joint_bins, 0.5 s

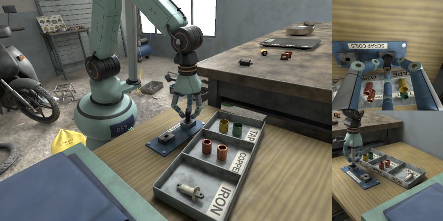R joints -6 12 108 -2 50 -52, 425 43 60, -1 -1 -100, 51 86 -1, 21, tips 0 -19 146, 15 9 147, -16 10 147. Torso joints 157. Base. Camera 805 -426 407, -64 61 -48, 72 69 -8

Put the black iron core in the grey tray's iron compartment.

128 128 128 128 128 127 0 128 139 124 114 119 121 141 120 121 128 128 128 128
